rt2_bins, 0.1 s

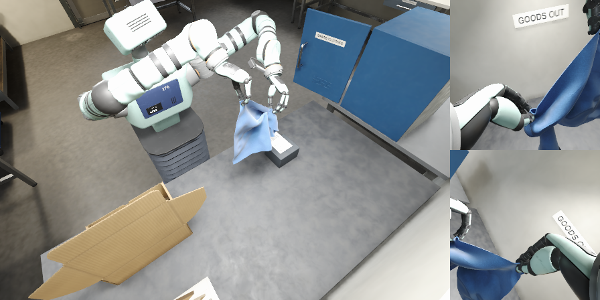R 477 155 499, 27 1 -96, 91 33 26, 0, tips 11 35 105, 18 43 106, 3 41 105. L 463 287 379, 24 -53 -81, -97 -22 -13, 0, tips 13 -34 103, 18 -48 105, 3 -47 104. Base. Camera 884 -138 925, -54 28 -79, 54 84 -7

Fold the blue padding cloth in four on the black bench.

0 128 128 128 128 128 128 255 128 128 128 128 128 128 128 128 128 128 128 128 128 128 128 255 128 128 128 128 129 128 128 128 128 128 128 128
